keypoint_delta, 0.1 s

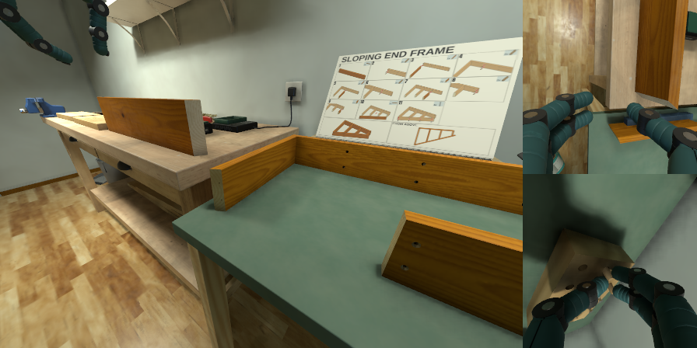R 708 176 369, 61 74 30, 9 -44 89, 3, tips 0 -10 145, 12 10 147, -12 10 147. L -279 -64 323, -1 93 36, 56 -29 78, 36, tips 0 27 146, 12 -26 146, -12 -26 147. Base. Head 0 25. Camera 234, 0 42 91, 100 0 0

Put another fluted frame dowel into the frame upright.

R500503500500498506499502498t500502501i500499499m500494499 L500500500503498504498501497t500500500i500499500m500500500 B500500500
